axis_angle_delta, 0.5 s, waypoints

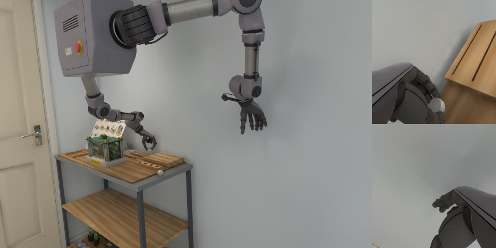R 487 -386 268, 0 0 -100, 100 0 0, 96, tips 15 -12 123, 26 105 124, 5 106 125, -16 106 122, -40 102 103. L 537 378 66, 0 0 -100, -88 47 0, 22, tips 15 -28 124, 22 -65 125, 5 -65 125, -11 -40 61, -27 -38 55. Base. Camera -472 -864 453, 74 66 -14, 66 -75 -4

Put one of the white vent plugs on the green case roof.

right position: 0.0 0.0 0.0
left position: -2.0 2.3 4.6; rotation: 0.01 0.00 1.00 16.5; gripper: 0.6; thumb: 0.2 -2.2 -0.7; index: -0.1 1.1 -0.3; middle: 0.0 1.0 -0.4; ring: 0.0 -0.2 -0.4; little: 0.0 -0.2 -0.3
base: 0.0 0.0 0.0
